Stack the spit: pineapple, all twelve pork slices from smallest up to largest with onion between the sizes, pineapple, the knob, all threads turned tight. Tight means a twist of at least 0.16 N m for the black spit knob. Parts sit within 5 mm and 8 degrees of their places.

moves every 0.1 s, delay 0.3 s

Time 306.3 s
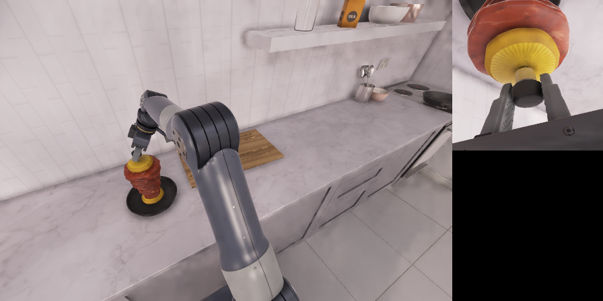C540 R419617380451587494513501401032e495549316

hold
hold
R502499499500500500511
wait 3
R501499500501496500500
R501497499503487498500
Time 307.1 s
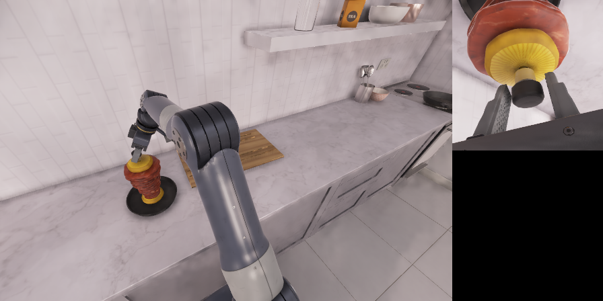C540 R420617380451587494513501401043e495549316

R502496499506479497500
R502495499507475497500
R502496499508472496500
R502497499510464495500
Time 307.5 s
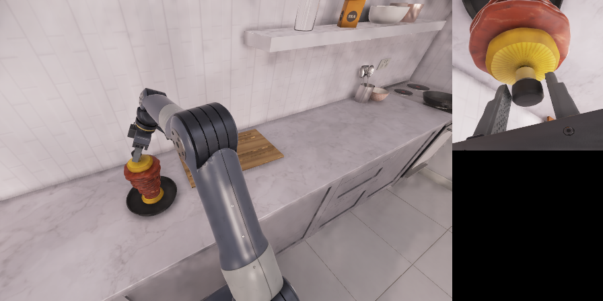C540 R420616380454588491526504404043e494550317

R502499499511458495500
R502500499512457495500
R502500499512456494500
R502500499512457494500
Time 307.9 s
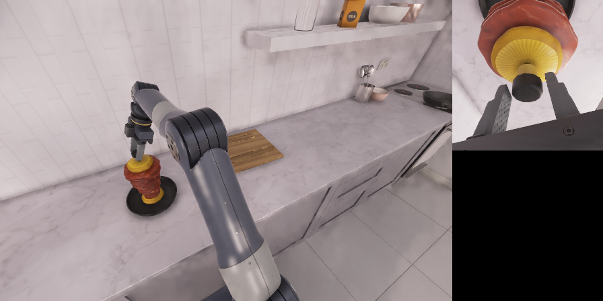C540 R420615380467593484569512429043e490555321

R502500500511459495500
R502499499511460495500
R502499500511461495500
R502499500510463495500
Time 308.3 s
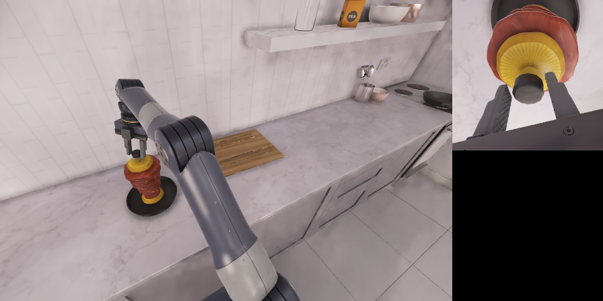C540 R421616380486598486598512488043e483561324

R502499500508470496500
R502499499505483498500
hold
hold
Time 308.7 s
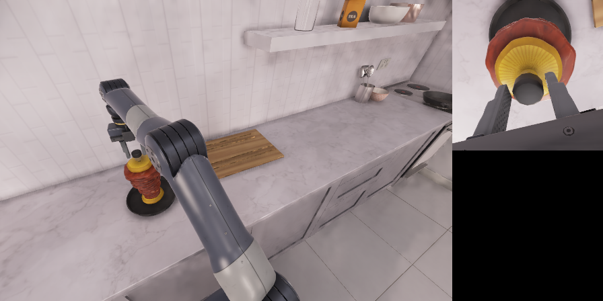C540 R421615381499600497590502544043e480561322

R501499500500501500486
hold
hold
hold
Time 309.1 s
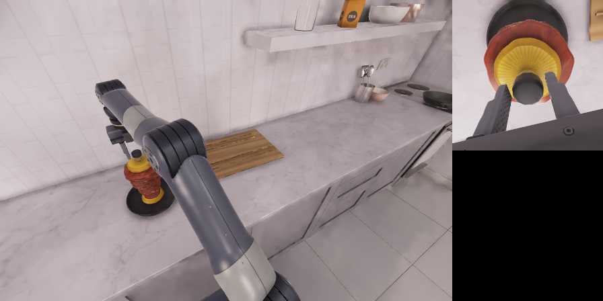C540 R421615381500600500585500552042e479560320

hold
R501499499500514500495
R501499499500533500500
R501499499500543500500
R501499499500545500500
